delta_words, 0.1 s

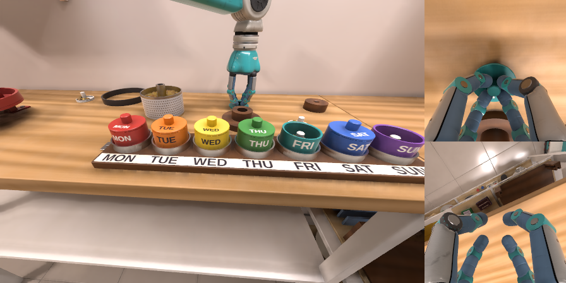R 707 40 -174, -1 100 1, -25 -1 97, 29, tips 0 -22 123, 21 0 123, 0 21 123, -21 0 123. L 80 150 431, 1 100 0, 77 0 64, 13, tips 0 13 124, 14 0 124, 0 -14 124, -12 0 124. Base. Head 24 34. Camera 171, 0 56 83, 100 0 0

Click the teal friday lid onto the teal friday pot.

R away 1 open 1t500500499i500500500m500500500r500500499 L up 4 near 1 tipaway 0 close 13t500478487i473500480m500528481r527500479 B500500500 E500500
